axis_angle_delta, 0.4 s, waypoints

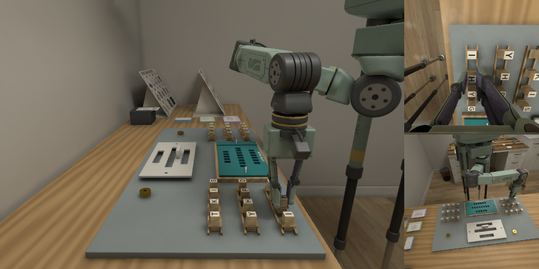R 565 165 65, 0 0 -100, 98 -22 0, 17. Base. Camera 811 582 340, -18 -94 -30, -98 19 -2

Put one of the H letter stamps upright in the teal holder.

position: 0.7 -4.5 4.5; rotation: 0.10 -0.36 -0.93 0.1; gripper: 1.3
base: -0.1 0.0 0.0
